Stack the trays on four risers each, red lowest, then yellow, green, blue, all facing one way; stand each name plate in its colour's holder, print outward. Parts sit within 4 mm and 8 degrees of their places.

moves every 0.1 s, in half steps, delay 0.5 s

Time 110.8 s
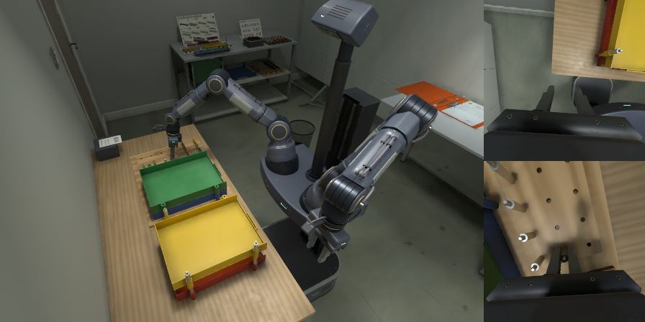C541 R407737543483598496476500597012e477629535 L553678358487599494457500590040e616597412

R542416447500492500500
R551428431500490500500
R556442425501490498500
R561450420501490498500
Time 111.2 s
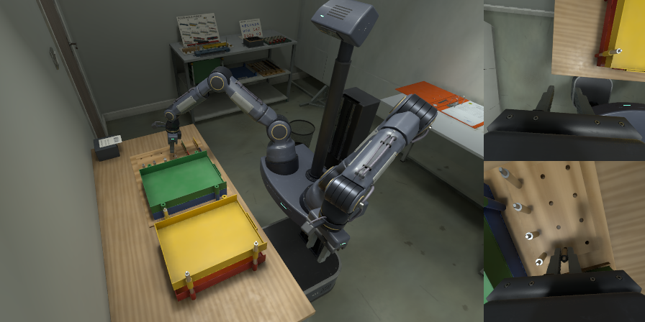C541 R408728541483598495475500597012e481623534 L553678358488599494457500590040e616597412

R564458417500488500500
R566464414498488499500
R567470412498488499500
R567474412500486500500
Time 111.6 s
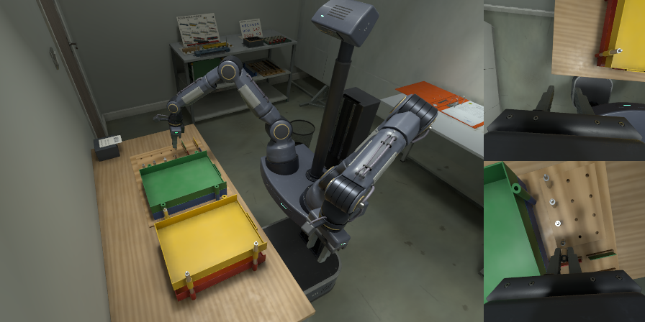C541 R418712528483598495469500595012e493610530 L553678358488599494457500590040e616597412

R566476414500486500500
R569478413500488500500
R568484414500488500500
R569486411498486499500
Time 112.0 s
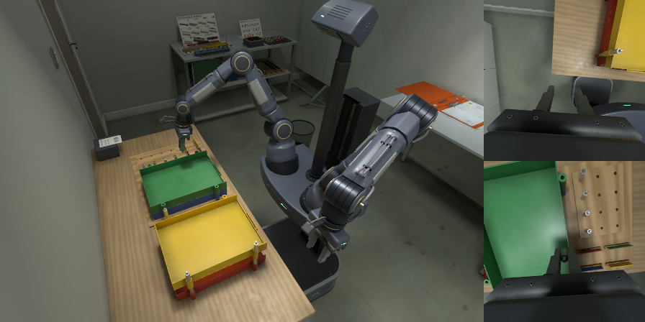C541 R432705510484598493461500592012e504603528 L553678358488599494457500590040e616597412

R568488410499486497500
R567490412501488498500
R569494413500488500500
R569496413498488499500
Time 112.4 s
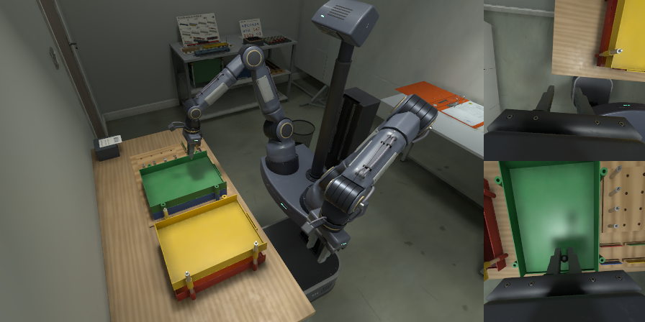C541 R446701492484598492453499588012e512599527 L553678358488599494457500590040e616597412

R569500411498486499500
R568504410500486500500
R568508410500488500500e503498446
R565514415500488500500
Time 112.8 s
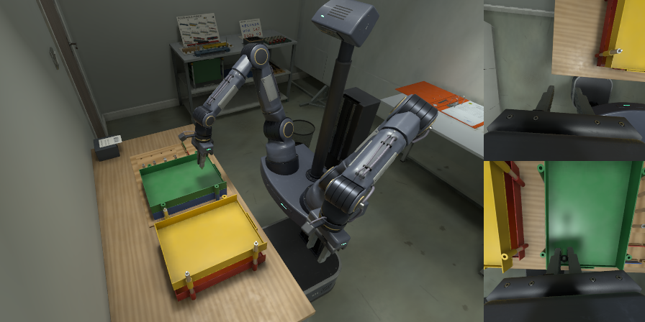C541 R460699473485598491444499583012e515597524 L553678358488599494457500590040e616597412

R552520434498490499500
R537526453498492499500
R520518476
hold
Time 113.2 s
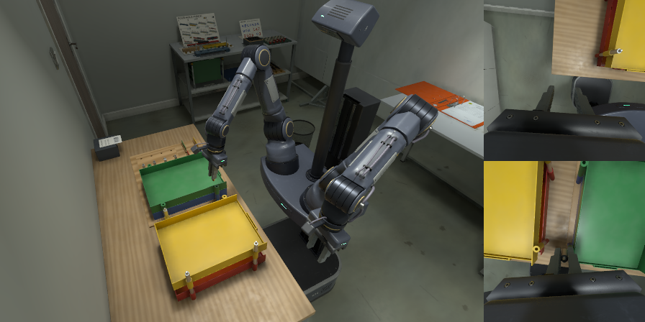C541 R474700453486599490437499578012e515597515 L553678358488599494457500590040e616597412

hold
hold
hold
hold
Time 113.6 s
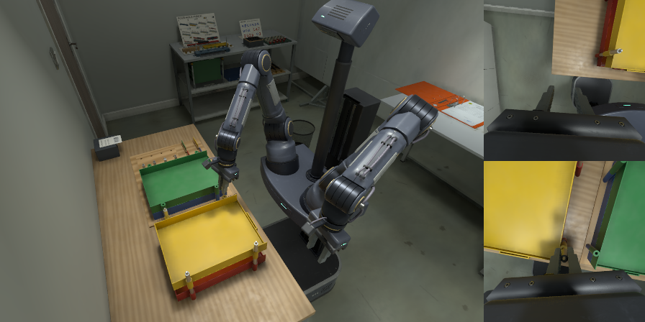C541 R482704443487599489433500574012e514598506 L553678358487599494457500590040e616597412

R500500504
hold
R500500504
hold
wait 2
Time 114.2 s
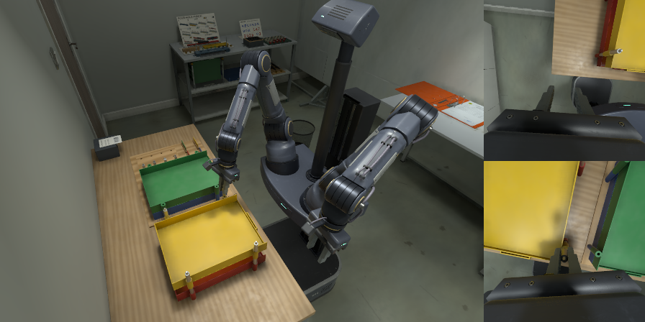C541 R482704443487599488433500574012e514598506 L553678358487599494457500590040e616597412

R501502503
R503506503
R503510503
R502510501
R502510501
R501510503
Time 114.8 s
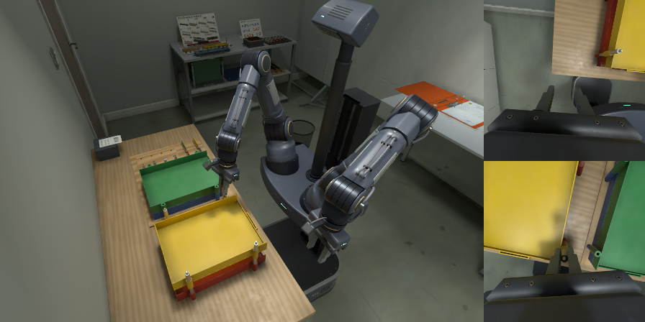C541 R482704443487599488433500574012e514598506 L553678358487599494457500590040e616597412

R501512503
R501510503
R501506503
hold
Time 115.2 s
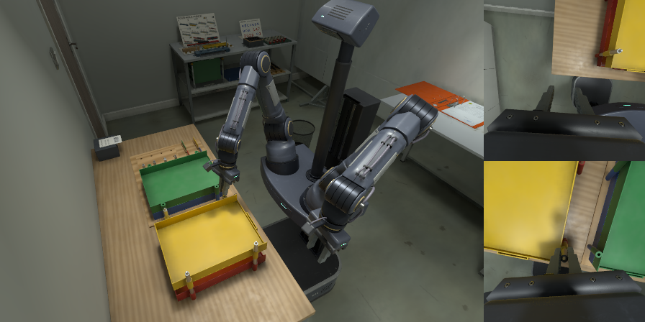C541 R482707443487599488433500574012e514598505 L553678358487599494457500590040e616597412

hold
R501498503
hold
hold
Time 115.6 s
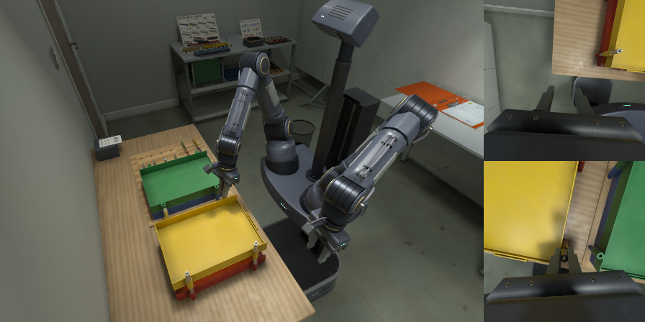C541 R482709443487598488433500574012e513599503 L553678358487599494457500590040e616597412

hold
R501498503500500500527
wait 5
R502500501
hold
R502490501 L497494507
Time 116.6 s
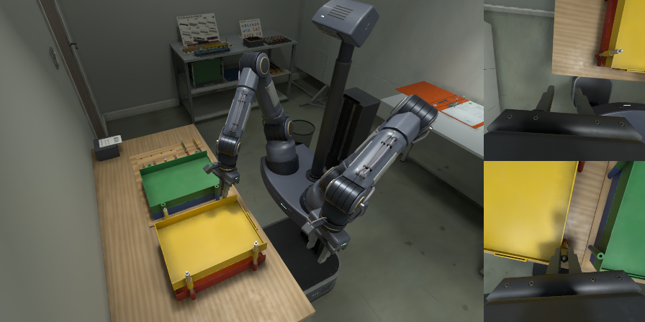C541 R482709443488599488433500574022e513599504 L553678358487599494457500590040e616597412

R501466503 L484482521
R500446504 L465474539
R495438511 L444482560
R482444525500502500500 L431496574
R462460551500506500500 L424506580
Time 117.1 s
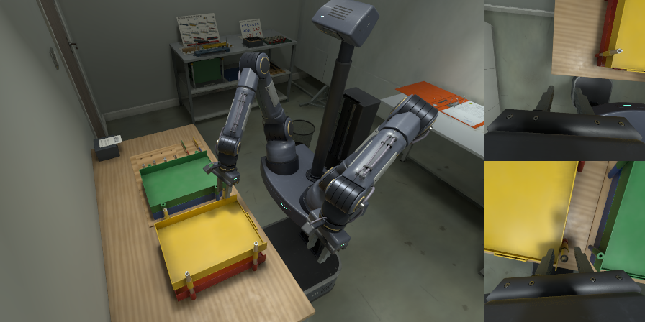C541 R482709443487599488433500574039e513598504 L553678358487599494457500590040e616598412

R445478572500508500500 L424512580
R436492583501510498500 L424516580
R435504585501510498500 L425518578
R433510584502510501500 L425520578
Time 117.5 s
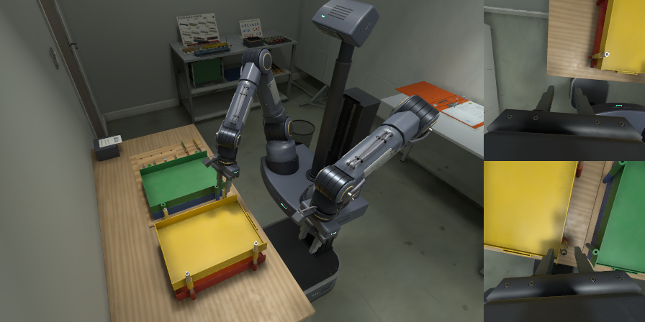C541 R481698444487598488433500574039e517596512 L544675367488599494457500590040e615598410

R433514584502510501500 L424522580
R435516585500510500500 L425524578
R435520585501510498500 L425524578
R436522583503508499500 L428526577
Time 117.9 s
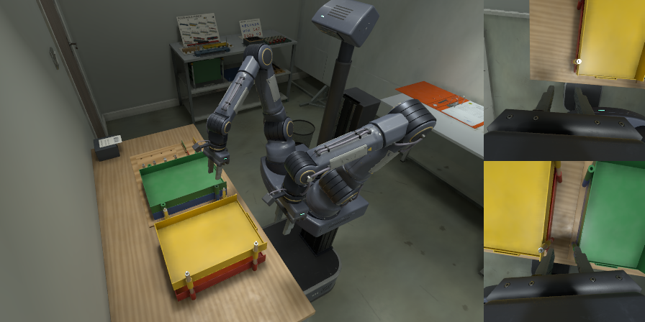C541 R470694459488599489437501578039e517597521 L527677384488599494457501590040e606597402

R438524582502508501500 L428526575
R439526580500510500500 L428528575
R437530581500510500500 L426530576
R437534579500510500500 L427532574
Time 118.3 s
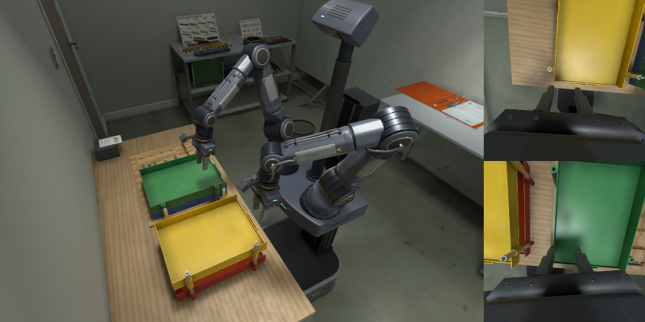C541 R455697477487599490443501582039e513598524 L511683400488599494457501590040e588598394

R440536578502508501500 L429532573
R443540577502508501500 L429534573
R450542567502508501500 L429534573
R462542549500506500500 L432536572
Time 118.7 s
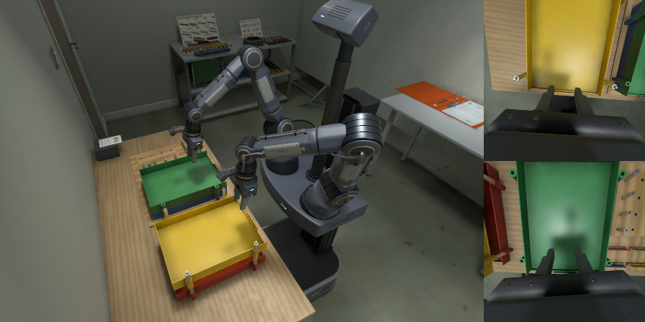C541 R441703494488599492449501586039e506601525 L495689416488599494457500590040e566601393

R479534528500504500500 L430538571e416546545
R492518512 L430542571e418554550
L433544570e425556554
L436550568
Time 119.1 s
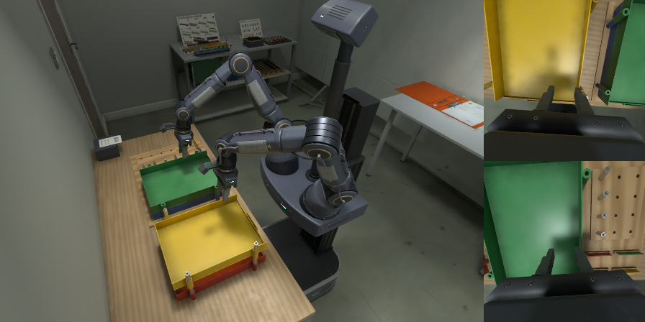C541 R428712511487599493454500589039e496607526 L479696432488599494457500590040e545608400

L441554561
L458550540
R503498499 L475540521
L491518509
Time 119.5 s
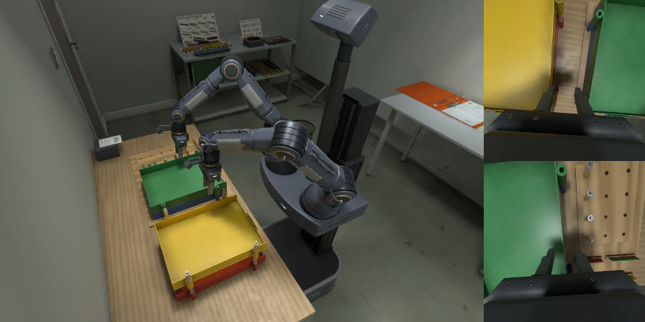C541 R423718516488599494456500590039e492611527 L463705447488599494456501590040e528618411

L499504502
hold
hold
hold
